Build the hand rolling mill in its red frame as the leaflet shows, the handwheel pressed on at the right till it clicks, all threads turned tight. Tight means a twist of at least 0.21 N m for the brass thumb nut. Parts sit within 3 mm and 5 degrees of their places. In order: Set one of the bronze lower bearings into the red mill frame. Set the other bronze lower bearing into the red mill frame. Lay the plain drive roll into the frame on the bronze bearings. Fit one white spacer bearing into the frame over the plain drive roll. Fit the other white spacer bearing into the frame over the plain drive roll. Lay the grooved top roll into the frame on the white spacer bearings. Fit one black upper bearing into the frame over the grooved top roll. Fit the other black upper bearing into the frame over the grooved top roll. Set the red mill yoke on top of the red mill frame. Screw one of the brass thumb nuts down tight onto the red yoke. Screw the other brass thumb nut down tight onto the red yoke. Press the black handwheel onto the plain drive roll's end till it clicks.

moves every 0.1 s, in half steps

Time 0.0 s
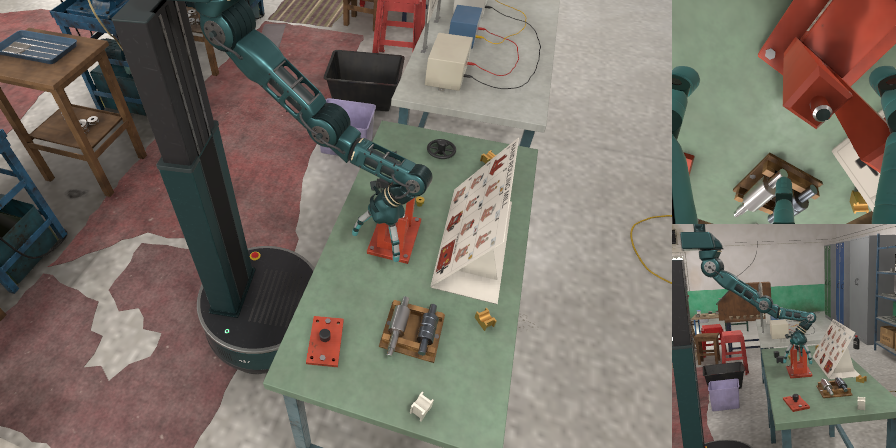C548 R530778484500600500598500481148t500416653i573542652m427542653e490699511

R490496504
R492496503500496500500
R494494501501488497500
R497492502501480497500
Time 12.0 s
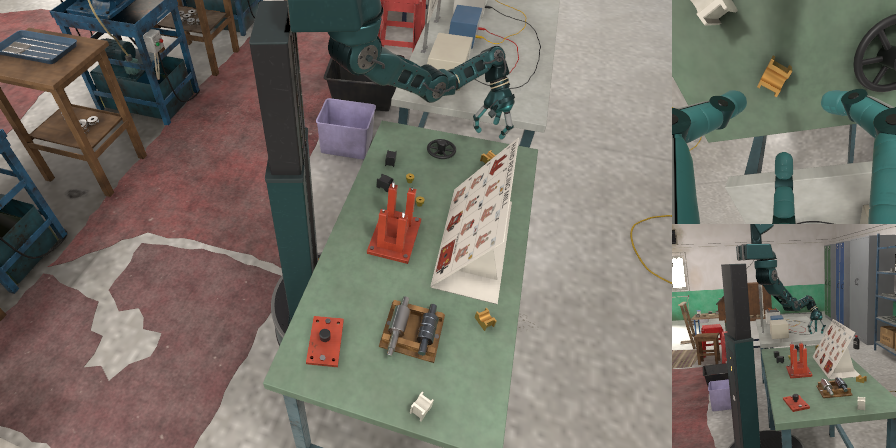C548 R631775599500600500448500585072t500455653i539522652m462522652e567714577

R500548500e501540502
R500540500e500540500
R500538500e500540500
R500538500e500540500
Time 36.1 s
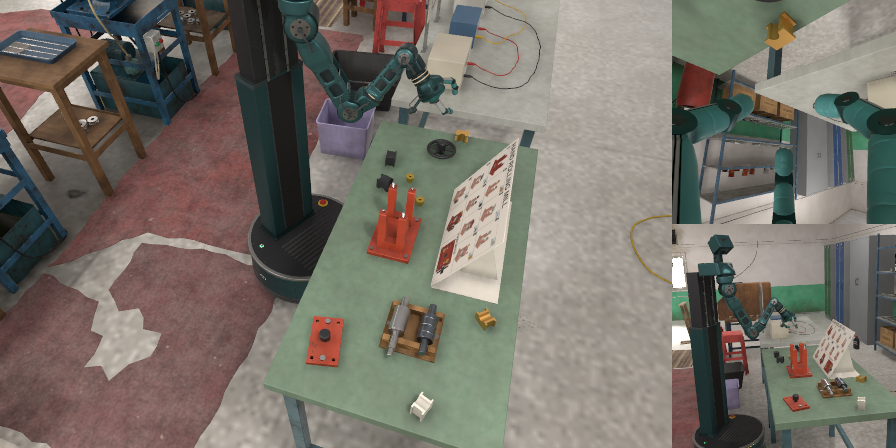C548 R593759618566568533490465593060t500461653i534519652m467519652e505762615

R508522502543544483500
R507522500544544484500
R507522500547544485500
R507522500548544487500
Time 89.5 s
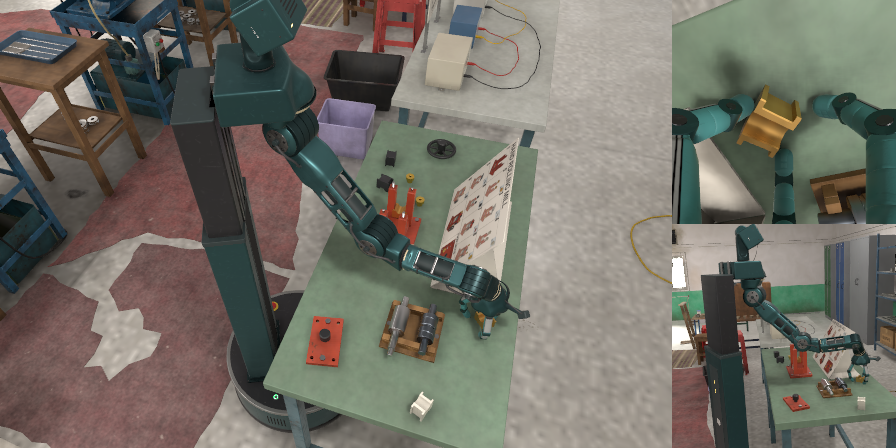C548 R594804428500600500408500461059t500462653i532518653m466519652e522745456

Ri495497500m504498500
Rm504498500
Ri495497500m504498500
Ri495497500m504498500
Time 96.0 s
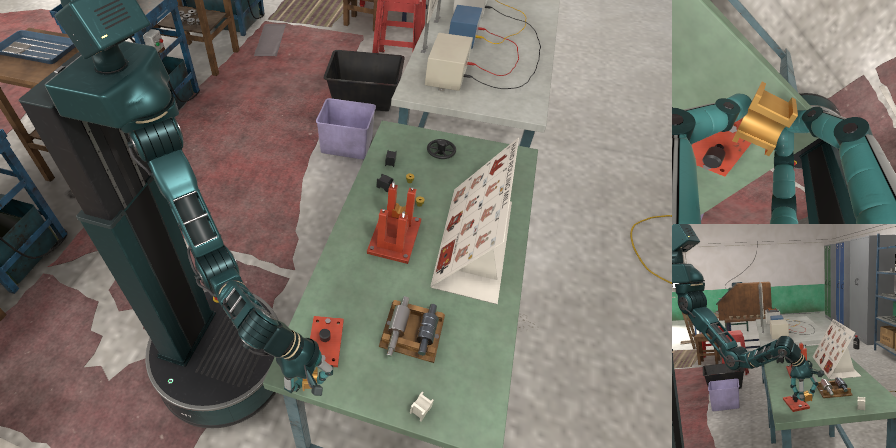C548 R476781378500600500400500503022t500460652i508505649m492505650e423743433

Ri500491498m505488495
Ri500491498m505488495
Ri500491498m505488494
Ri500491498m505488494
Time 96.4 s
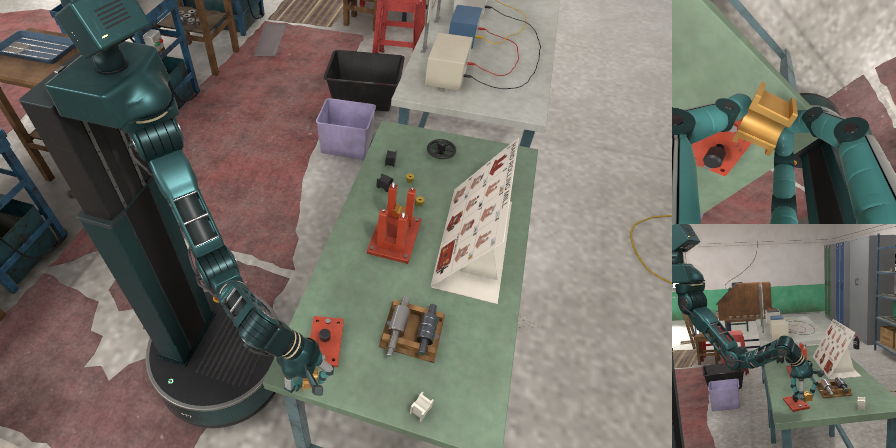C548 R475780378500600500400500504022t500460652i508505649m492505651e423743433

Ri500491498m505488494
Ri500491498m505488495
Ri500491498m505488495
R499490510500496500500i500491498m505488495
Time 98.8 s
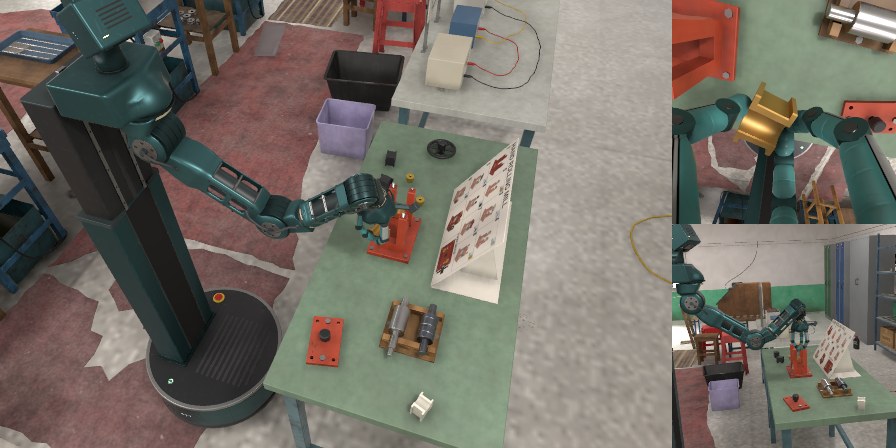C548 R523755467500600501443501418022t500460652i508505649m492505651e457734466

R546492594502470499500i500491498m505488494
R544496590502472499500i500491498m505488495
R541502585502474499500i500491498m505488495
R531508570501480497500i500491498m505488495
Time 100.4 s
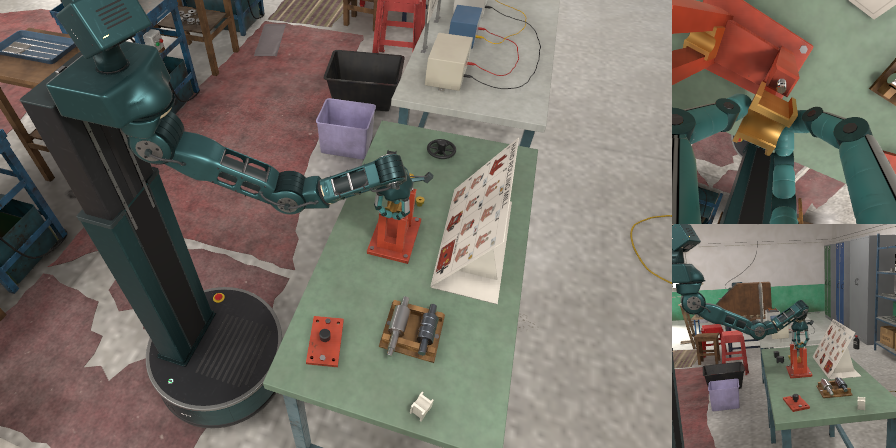C548 R536761490502600502466503406022t500460652i508505650m492505651e465725479

Ri500491498m505488494
Ri500491498m505488494
Ri500491498m505488494
Ri500491498m505488495
Ri500491498m505488495
R494498501i500491498m505488495
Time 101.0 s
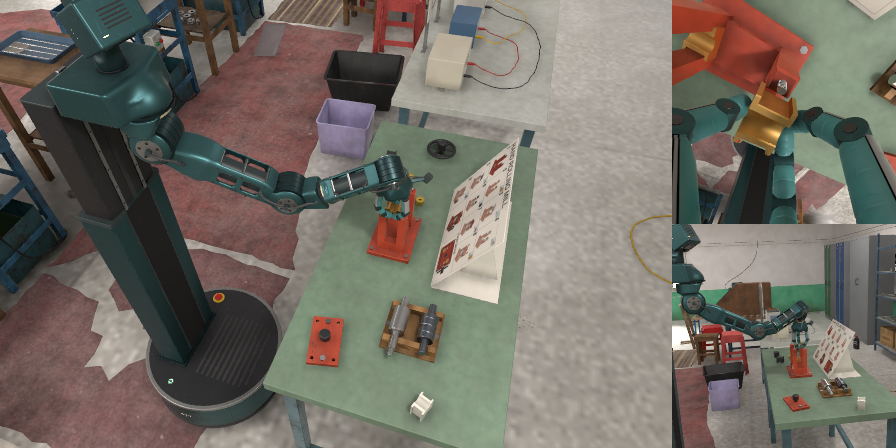C548 R536761490502600502467503406022t500460652i508505650m492505651e465726479

R491498501i500491498m505488494
R489498502i500491498m505488494
Ri500491498m505488494
Ri500491498m505488495
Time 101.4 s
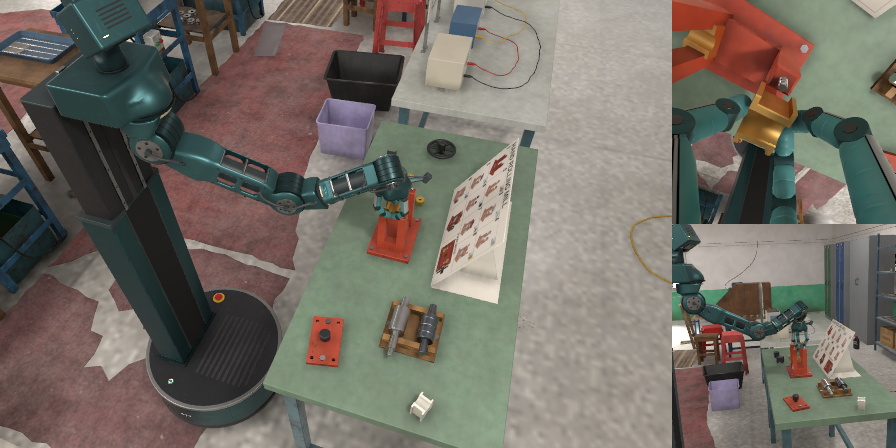C548 R535761490502600502466503406022t500460652i508505650m492505651e464727479

Ri500491498m505488495
Rt500517495i500491498m505489495
R496502500501500497500t500515496i501493499m504490496
R496508500500502496500t500514496i502494499m503491496
R496514500i502494500m502491497
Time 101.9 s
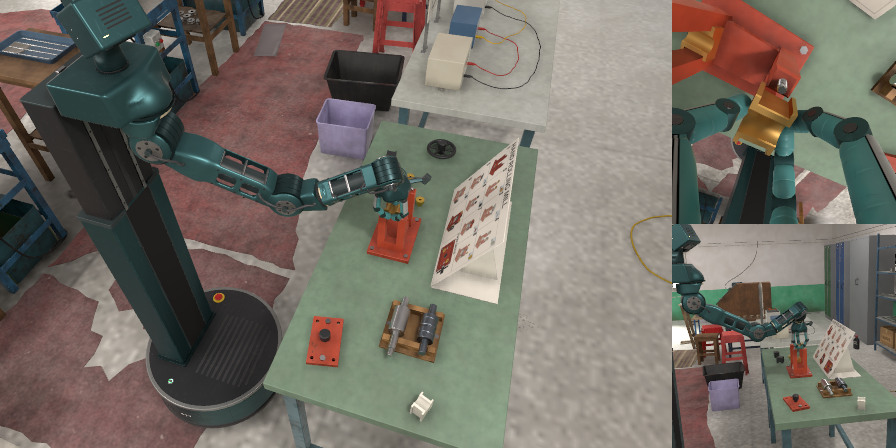C548 R535762490503600502466503406023t500460652i509505650m492505651e464728479

R497518502499500498500t500513497i502495500m502492497
R496520500i502495500m502492497
R494520501501500497500i502495499m502492497
R494520501499500494500t500512497i502495500m501493498
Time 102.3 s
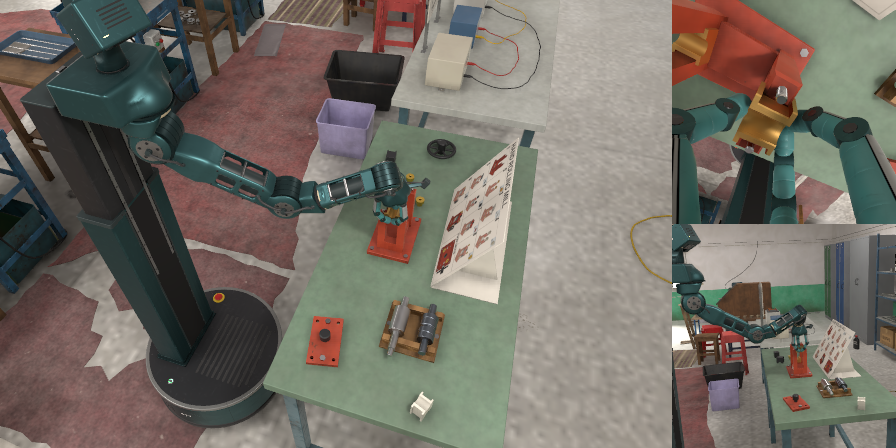C548 R535767490505600502466503406023t500460652i509505650m492505651e462730479

R494518501495500489500i502495500m501493498
R492518503495500484500i502495500m501493498
R492520503494500478500i502495499m501493497
R492522503490500473500i502495499m501493498
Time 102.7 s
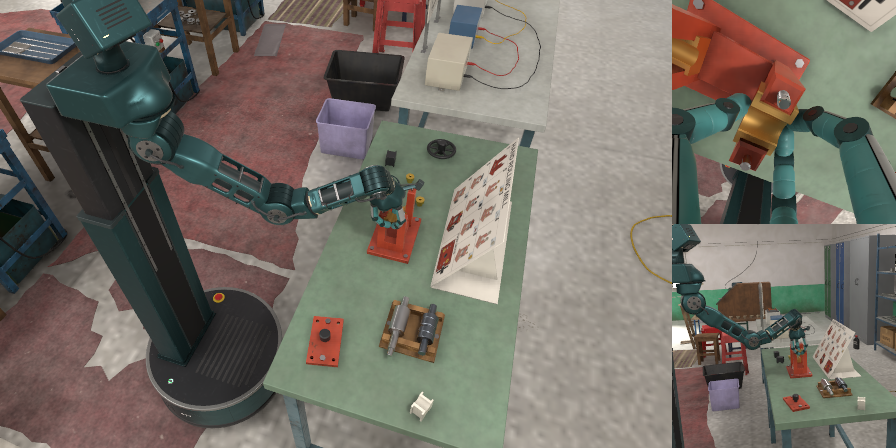C548 R535771490515599498466503406024t500460652i509505651m492505651e457738480

R490524504490500469500i502495499m501493498
R489524502489500467500i501494499m501493498
R489524502488500465500i501494499m501493498
R490524504488500465500i501494499m501493498
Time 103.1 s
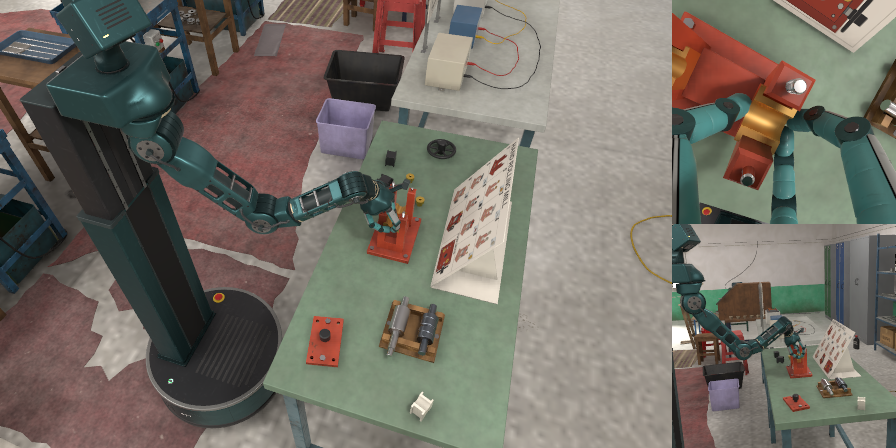C548 R535776491541590489467503406024t500460652i510506650m492505651e445750483

R490524504488500465500i501494499m501493498
R490524504488500465500i501494499m501494498
R492528503488500465500i501494499m501494498
R492532503489500467500i501494499m501494498
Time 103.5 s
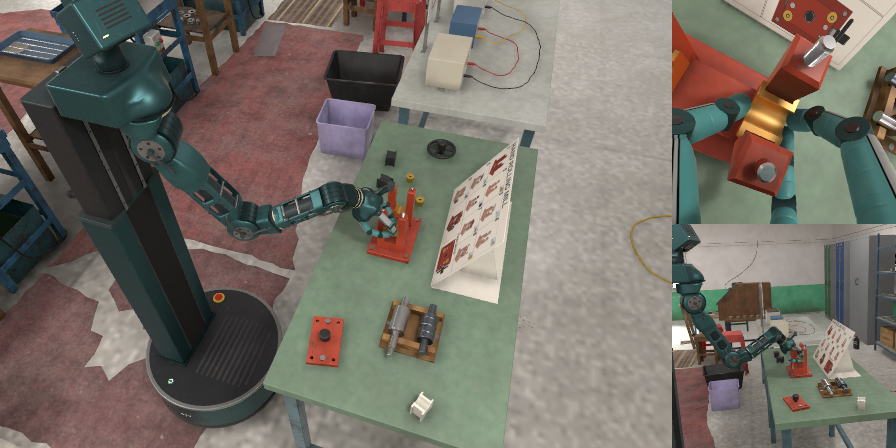C548 R535782491562576481468503405024t500460652i510506650m492505651e431760485

R492534503490500469500i501494499m501494498
R493534500490500473500i501494499m501494498
R493534500492500479500i501494499m501494498
R496532500495500484500i501494499m501494498
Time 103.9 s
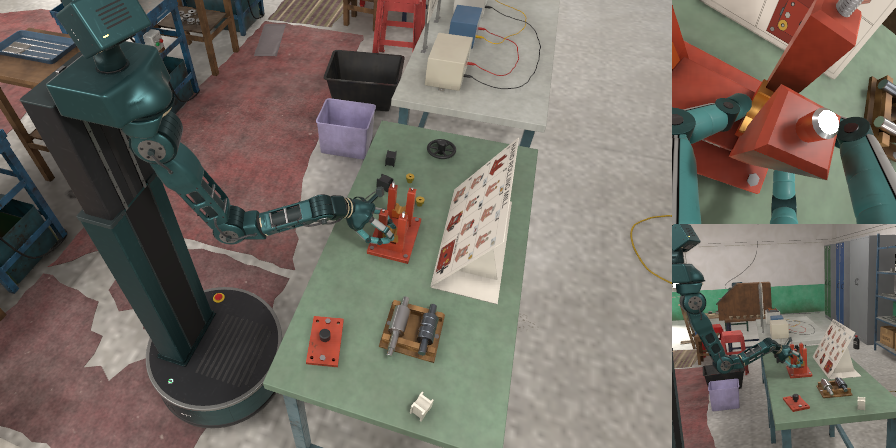C548 R534788491575562477468502405023t500460652i509505650m492505651e420764486

R496532500495500489500i502495499m501494498
R496522500499500494500i502495500m501493498
Ri503495500m501493498
Ri503495500m501494499
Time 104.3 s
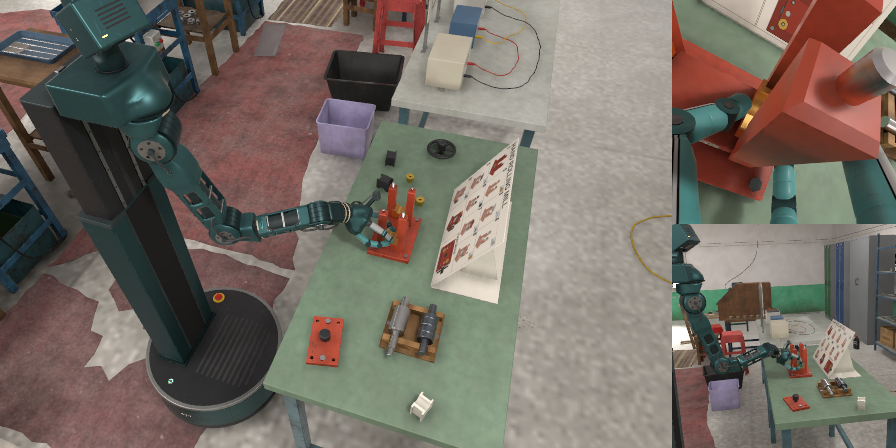C548 R534791491577558476468503405023t500460652i509505649m492505650e417765486

Ri503495500m500494499
Rt500511497i501497500m501496499
Rt500505499i501498500m500497499
Rt500499500m500500499
Rt500499500i501501500m499501500
Rt500499500i502501500m498501500
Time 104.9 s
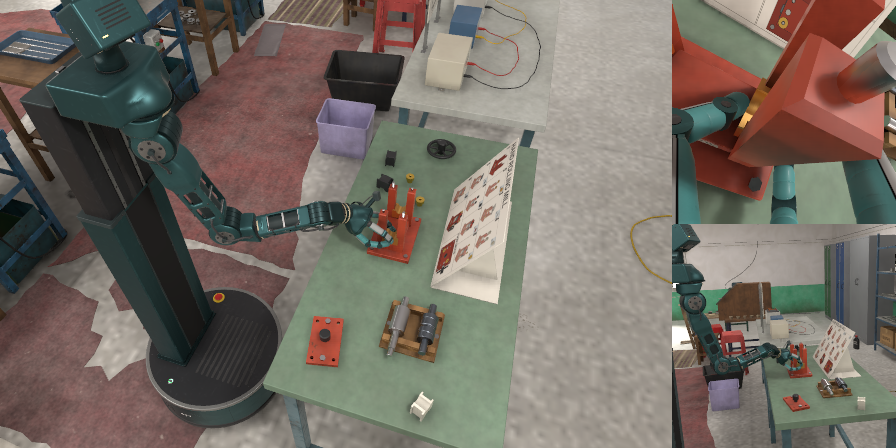C548 R534791491577559476468503405024t500458653i509505649m492505650e417766486

R498504501t500499500i503502500m497502501
Rt500498499i503502500m497502500
Rm497502500
R498498501t500499500
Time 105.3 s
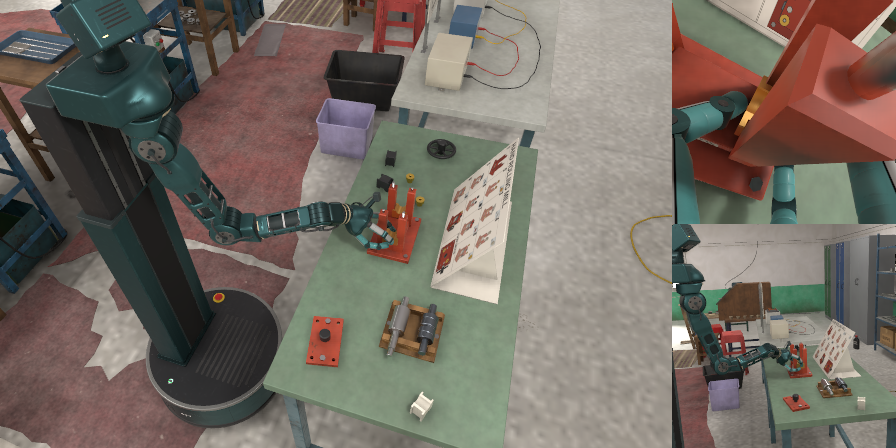C548 R534792491577559476468503405031t500456652i512507649m489507650e417765486

R498484501501500502500t500501501i508505502m493504502
R498466501500500504500t500503500i514508502m487507502
R498444501503500508500t500504500i513508502m486508502
R498430501504500514500t500504500i509505501
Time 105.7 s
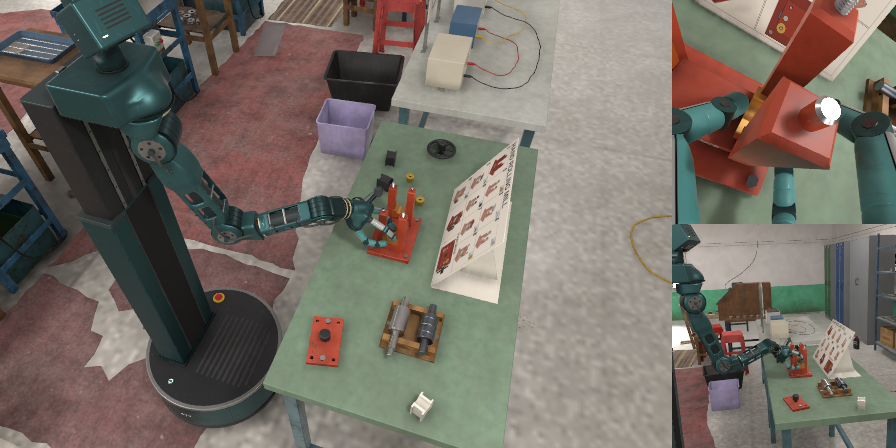C548 R534785491575562477468503405046t500458652i523513651m478513652e419765486

R499420498505500516500t500505500i505503501
R499418498506500517500t500505500m497502500
R499416498506500517500t500505500
R500416500505500516500t500500501i504502500m496503500
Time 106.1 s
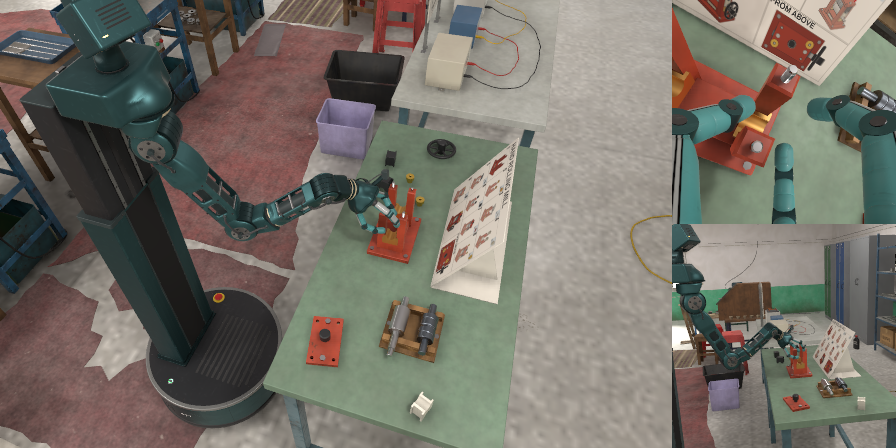C548 R534768490567571480468503405050t500464652i528516652m472516652e430760486

R498418501504500514500t500493500i509505500m491505500
R498422501504500510500t500487500i513507500m487507500
R498436501t500483499i515509500m485509500
R498452501501500502500t500486500i514508500m487508500
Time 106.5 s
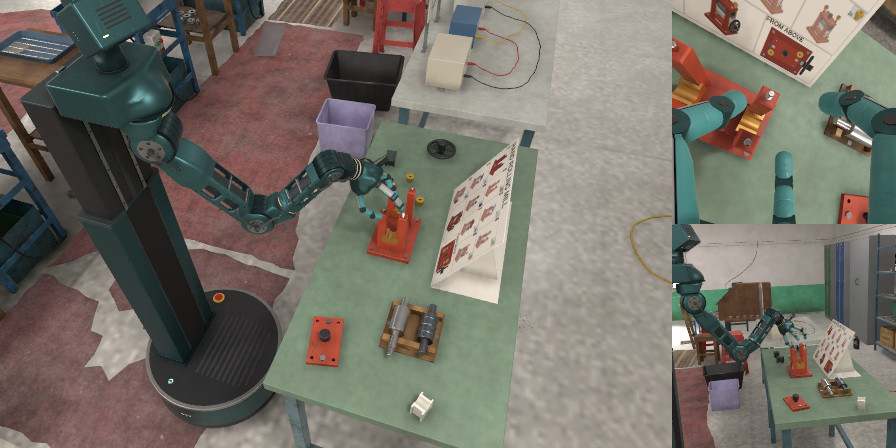C548 R534752491562576482468503405075t500452652i539523652m461523652e442752485

R498472501t500492500i509505500
hold
hold
hold
hold
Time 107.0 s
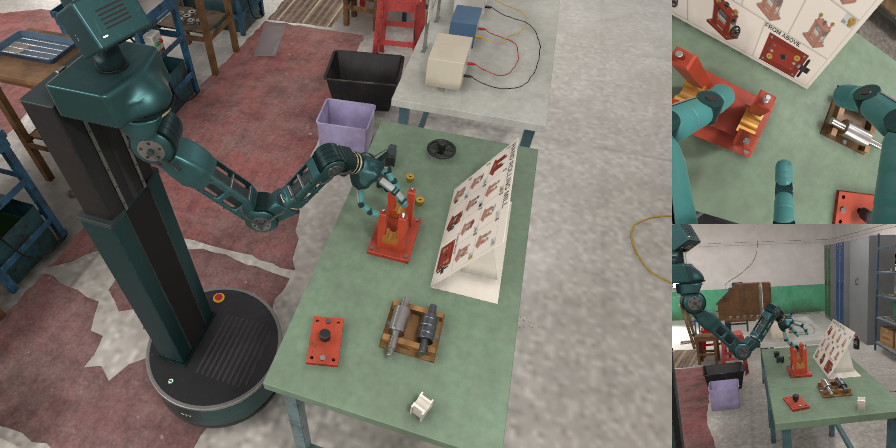C548 R534748491562577482468503405094t500444653i548528652m452527652e444751485

hold
hold
R498502501
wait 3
B502500495
B507500482
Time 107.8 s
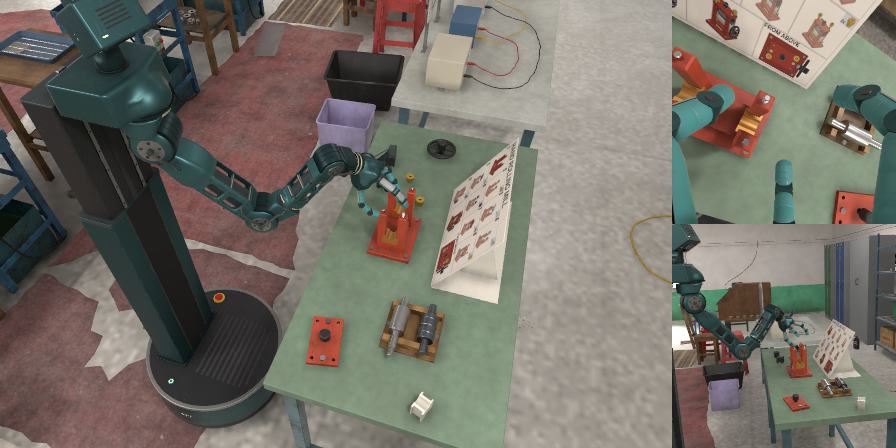C548 R535748490562577481468503405094t500444653i548528652m452527652e444751485

B514500465
R500502496 B520499447
R503504493 B524498433
R500504493500502500500 B527498424
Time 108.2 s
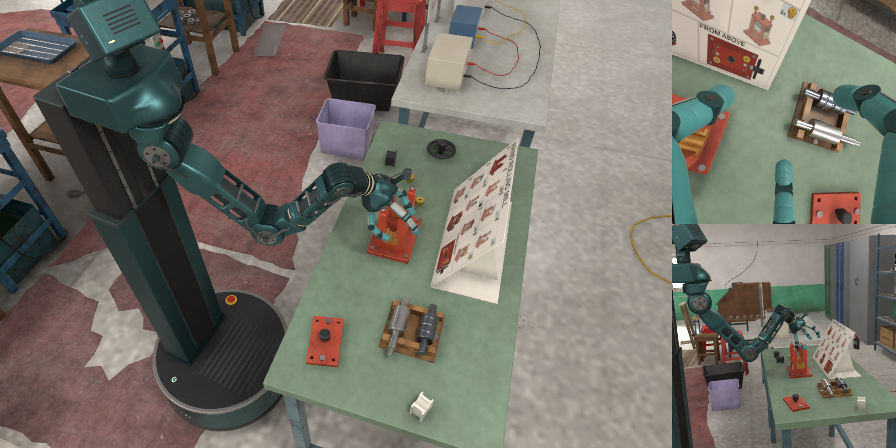C548 R541749463558577473454503411094t500444653i548528652m452527652e450751473

B529497421
B528497421
B526497426
B523497437
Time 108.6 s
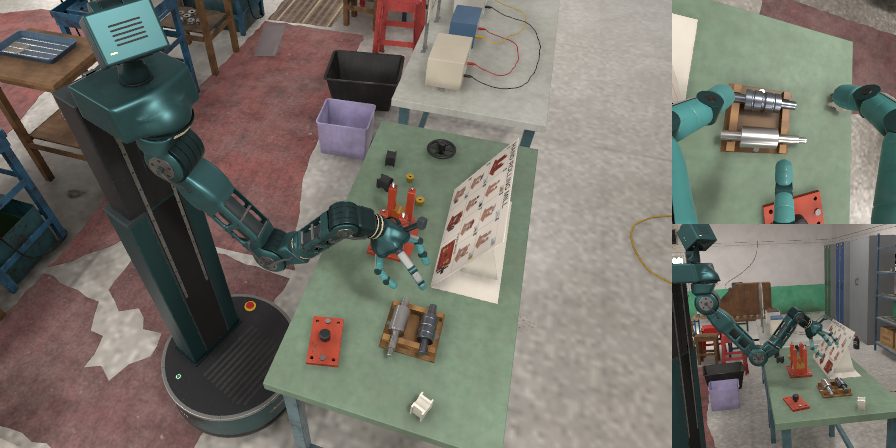C548 R542749424551577461437503423094t500444653i548528652m452527652e455751453

B519498450
R496498505 B513498467
R497498507 B506499485
R499498510500498500500
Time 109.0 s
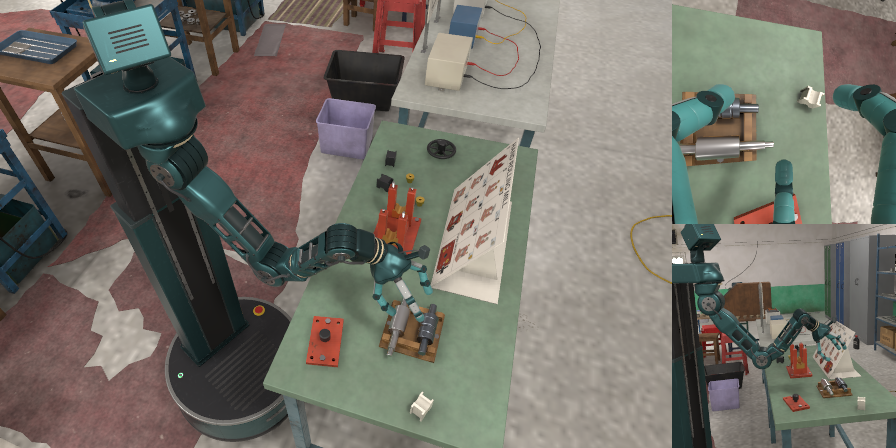C548 R540749408548577457430503428094t500444653i548528652m452527652e456751442

hold
hold
hold
hold
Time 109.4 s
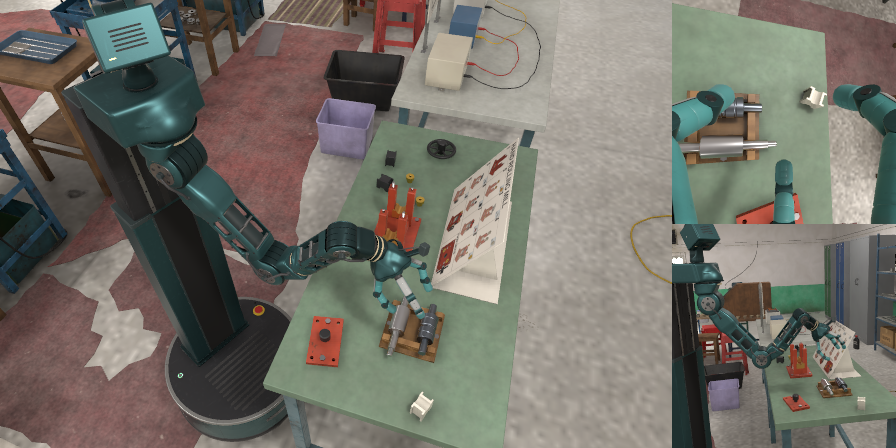C548 R540749409548577458431503428094t500444653i548528652m452527652e456751442

hold
hold
R497518511505500504500 B500500500
R500538519512502509500
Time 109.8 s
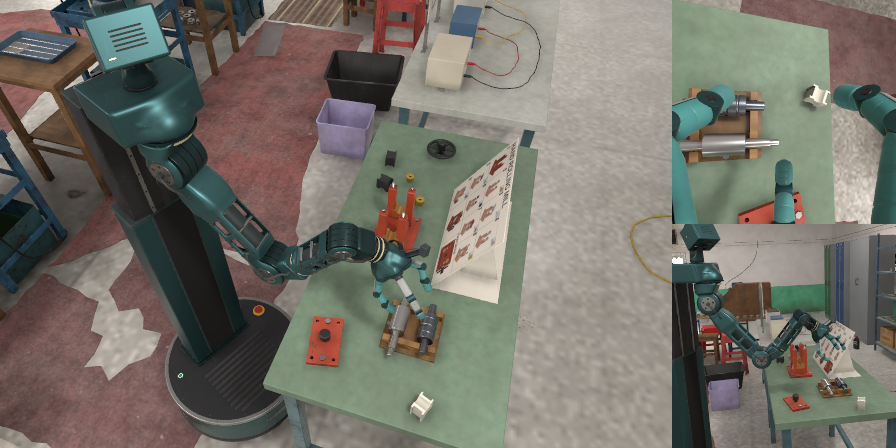C548 R540751410546579460431503428094t500444653i548528652m452527652e456751443

R503560528519502512500
R506576536526502515500
R506586541528502518500
R506590541528504518500
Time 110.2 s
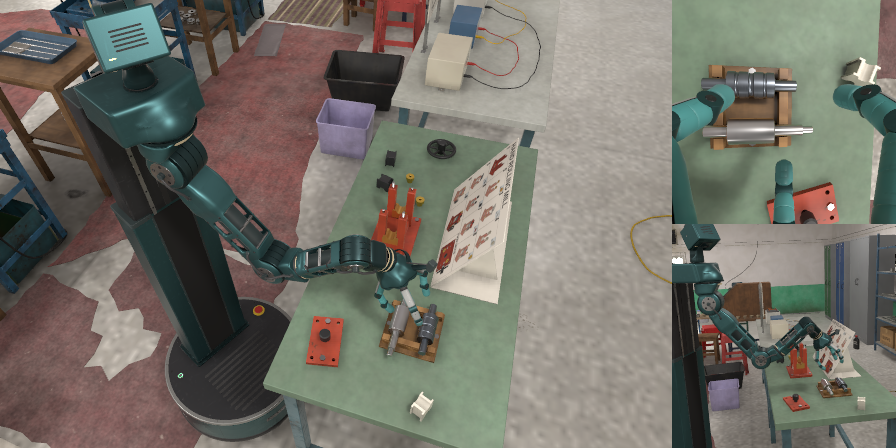C548 R542768418535590474429508430094t500444653i548528652m452528652e456752444

R505586539529504517500
R504578533526502515500
R502560522521502511500
R500544514514500508500
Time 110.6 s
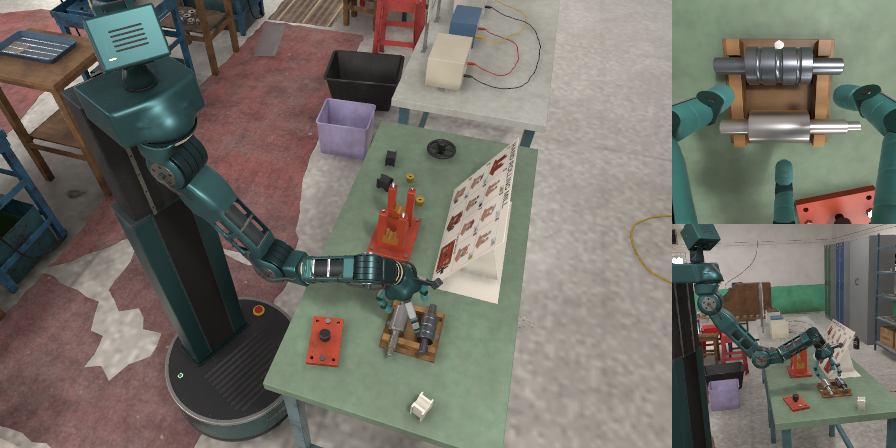C548 R543782424526596489426512433094t500444653i548528652m452528652e456751445

R497522507507500503500
hold
R497500502
R498500501500500500500
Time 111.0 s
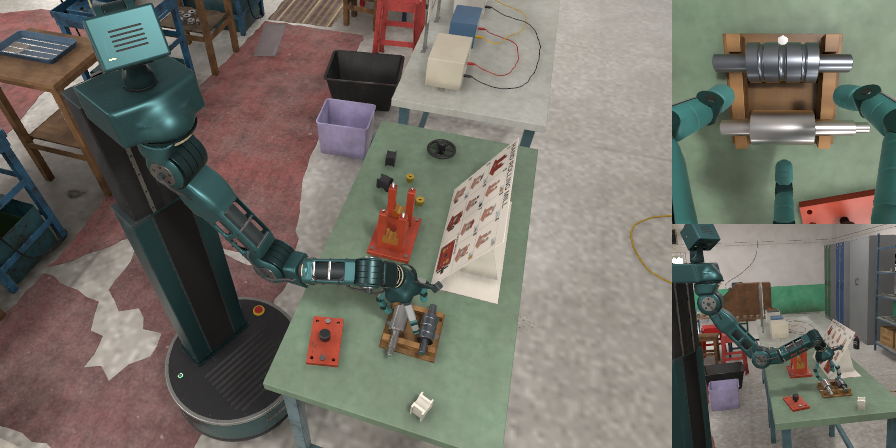C548 R543785425524597492426513434094t500444653i548528652m452528652e456751444

hold
hold
R497516502
R497532502
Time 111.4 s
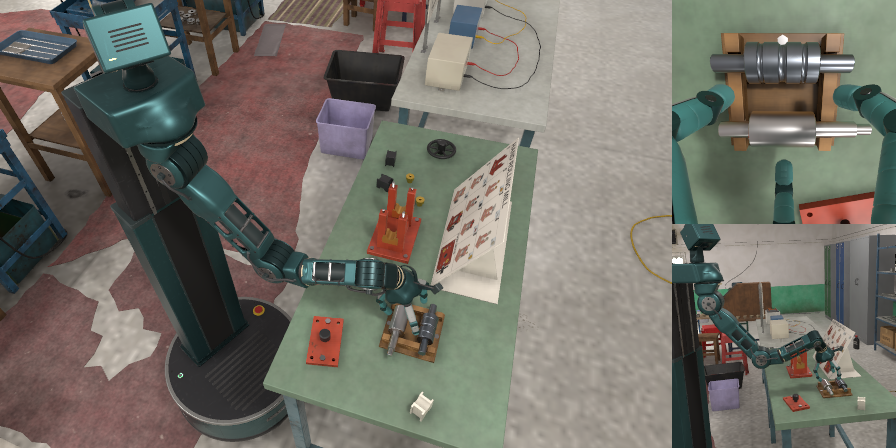C548 R543787425524597492426513434094t500444653i548528652m452528652e456751444

R497544502
R498544501
R498540501
R497534502
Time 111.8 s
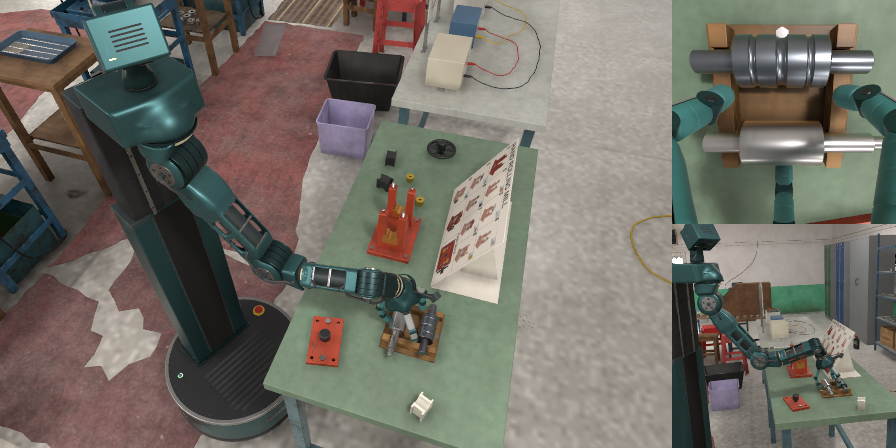C548 R543796425524597492426513434094t500444653i548528652m452528652e454753445

R497520502
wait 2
Rt500503500i498499500m503499500
Rt500505500i496497500m504497500
Rt500505500
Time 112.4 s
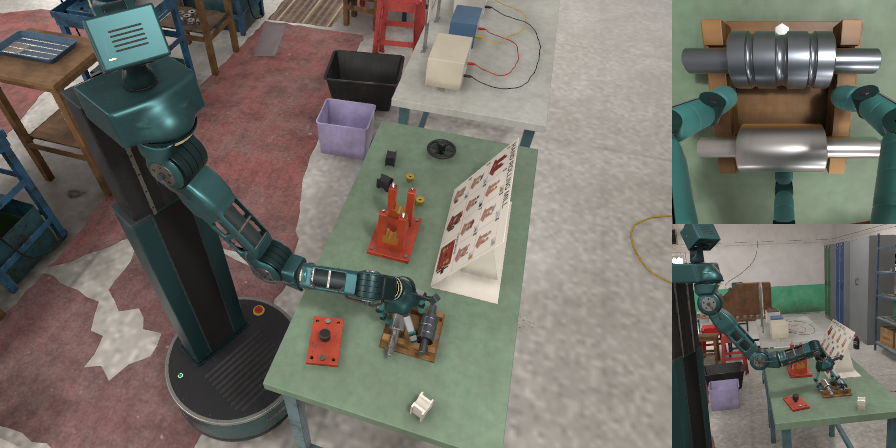C548 R543798425524597492426513434090t500447653i546527652m454527652e454753445

Rt500505500i496497500m504497500
Rt500505500i496497500m501500500
Rt500505500i496497500
Rt500505500i496498500
